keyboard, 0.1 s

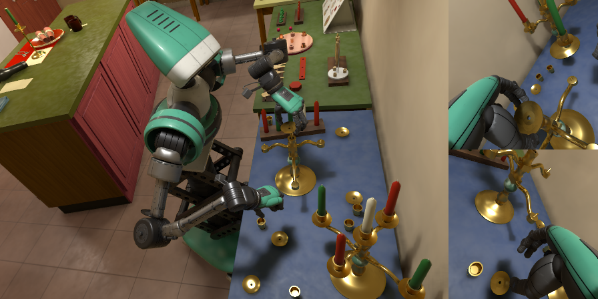R -45 862 564, 1 100 -1, 79 0 62, 41, tips 15 19 124, 24 75 125, 6 74 125, -10 40 66, -21 40 59. L 67 727 789, -1 100 0, -75 0 66, 51, tips 15 -10 124, 24 -76 126, 6 -76 125, -10 -42 57, -22 -42 52. Base. Camera 1022, -15 70 70, 98 22 0

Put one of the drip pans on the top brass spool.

L> d1 f6 x15
